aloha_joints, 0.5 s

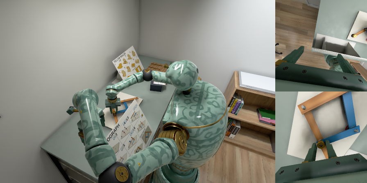R joints 96 6 -101 62 -117 94 83, 578 -32 62, 0 0 -100, -82 -57 0, 30. L joints 152 64 -117 108 164 -129 89, 417 343 345, 0 0 -100, 0 -100 0, 110. Torso joints 276. Base. Camera 63 645 937, 33 -71 -63, -90 -43 1
[2.658, 1.109, -2.039, 1.884, 2.855, -2.259, 1.550, 1.00, 1.678, 0.113, -1.755, 1.085, -2.036, 1.642, 1.446, 0.28, 0.276, 0.000, 0.000, 0.000]

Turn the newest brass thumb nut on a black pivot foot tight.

[2.658, 1.109, -2.039, 1.883, 2.855, -2.259, 1.550, 1.00, 1.725, 0.103, -1.843, 1.088, -1.929, 1.574, 0.411, 0.28, 0.276, 0.000, 0.000, 0.000]
